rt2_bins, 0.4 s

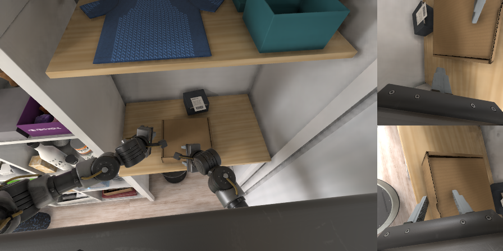R 456 -22 65, 49 35 -80, 86 -3 51, 59. L 527 107 152, 69 -22 -69, -66 21 -72, 0. Base. Head -6 57. Camera 140 -7 824, 53 -5 -85, -10 -99 0

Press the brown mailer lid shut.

0 128 128 126 129 129 128 117 128 128 128 128 128 128 255 128 128 128 128 128
